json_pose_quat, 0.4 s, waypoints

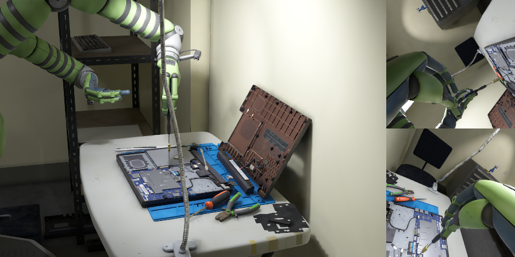R 652 -335 189, -13 -28 -95, -25 -92 30, 2, tips 15 33 147, 23 49 142, 5 50 141. L 544 -147 200, 78 -62 0, 62 78 1, 27, tips 15 -20 147, 23 -62 144, 6 -62 143. Camera 354 -1687 597, 25 92 -31, 97 -26 0
{"right": {"position": [0.652, -0.335, 0.189], "rotation": [0.149, 0.978, -0.136, -0.047], "gripper": 0.002, "thumb": [0.015, 0.033, 0.147], "index": [0.023, 0.049, 0.142], "middle": [0.005, 0.050, 0.141]}, "left": {"position": [0.544, -0.147, 0.200], "rotation": [0.668, 0.235, 0.667, -0.232], "gripper": 0.027, "thumb": [0.015, -0.020, 0.147], "index": [0.023, -0.062, 0.144], "middle": [0.006, -0.062, 0.143]}}

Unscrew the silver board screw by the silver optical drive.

{"right": {"position": [0.649, -0.334, 0.184], "rotation": [0.156, 0.987, 0.040, -0.020], "gripper": 0.000, "thumb": [0.017, 0.048, 0.145], "index": [0.021, 0.039, 0.137], "middle": [0.005, 0.041, 0.136]}, "left": {"position": [0.545, -0.148, 0.200]}}
